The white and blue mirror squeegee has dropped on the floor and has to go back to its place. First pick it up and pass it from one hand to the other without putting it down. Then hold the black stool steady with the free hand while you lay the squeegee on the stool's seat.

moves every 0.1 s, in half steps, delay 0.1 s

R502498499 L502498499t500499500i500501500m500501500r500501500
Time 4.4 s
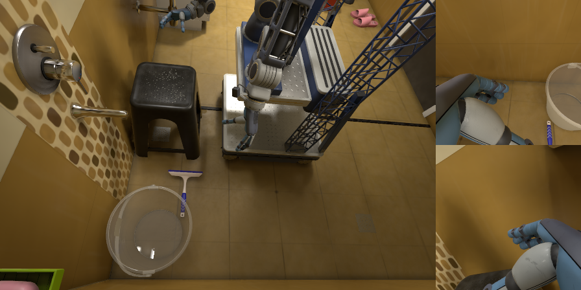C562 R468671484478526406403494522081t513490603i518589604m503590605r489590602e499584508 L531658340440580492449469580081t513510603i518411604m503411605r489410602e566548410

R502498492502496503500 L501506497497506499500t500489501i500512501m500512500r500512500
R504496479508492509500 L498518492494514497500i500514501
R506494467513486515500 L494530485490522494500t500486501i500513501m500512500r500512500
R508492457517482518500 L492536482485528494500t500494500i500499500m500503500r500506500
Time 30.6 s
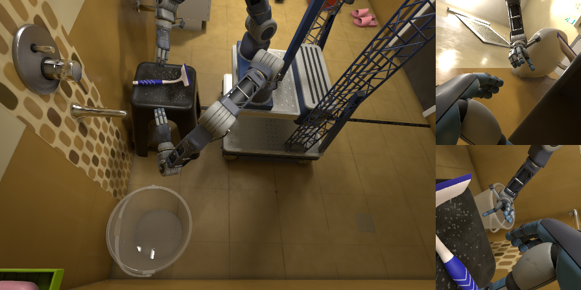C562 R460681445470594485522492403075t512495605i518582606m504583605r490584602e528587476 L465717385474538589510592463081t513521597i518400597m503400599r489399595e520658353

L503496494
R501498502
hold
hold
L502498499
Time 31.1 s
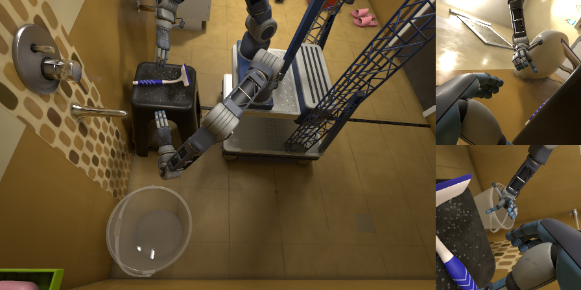C562 R460681445470594485522492403075t512495605i518582606m504583605r490584602e527587476 L466715382474538589510593464081t513521597i518400597m503400599r489399595e521658352

R503498501
hold
L501498502
hold
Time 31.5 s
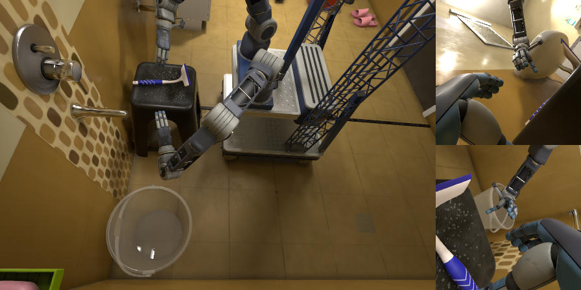C562 R460681445470594485522492403075t512495605i518582606m504583605r490584602e528587476 L466715382474538589510593464081t513521597i518400597m503400599r489399595e521658352

hold
hold
hold
hold
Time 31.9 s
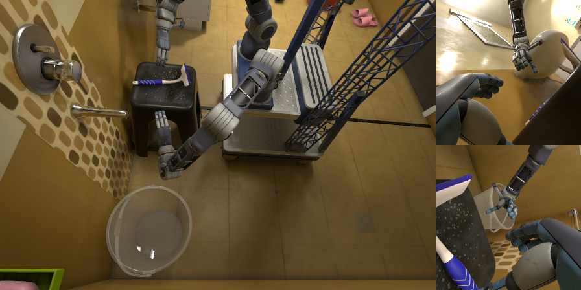C562 R460681445470594485522492403075t512495605i518582606m504583605r490584602e528587476 L466715382474538589510593464081t513521597i518400597m503400599r489399595e521658352

hold
hold
hold
hold
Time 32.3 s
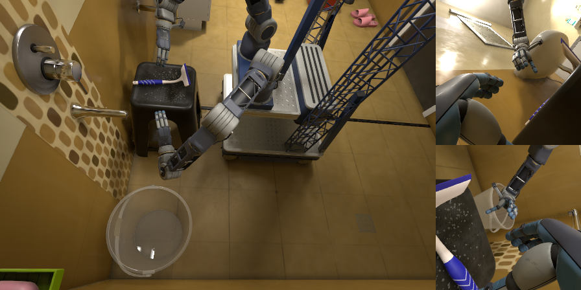C562 R460681445470594485522492403075t512495605i518582606m504583605r490584602e528587476 L466715382474538589510593464081t513521597i518400597m503400599r489399595e521658352

done
